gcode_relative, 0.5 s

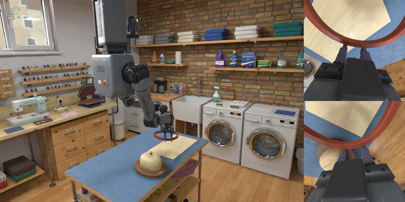R 443 -22 175, -1 -1 -100, 80 -60 0, 41. L 554 172 177, 1 1 -100, -82 57 0, 41. Base. Camera -586 -1269 903, 56 80 -23, 81 -58 -3

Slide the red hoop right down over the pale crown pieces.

T1 G91 G1 X1.4 Y-26.8 Z-0.4 A0.2 B-0.3 C17.7 S40.2
T2 G91 G1 X-60.0 Y-4.5 Z-0.4 A-0.1 B0.0 C17.5 S40.9
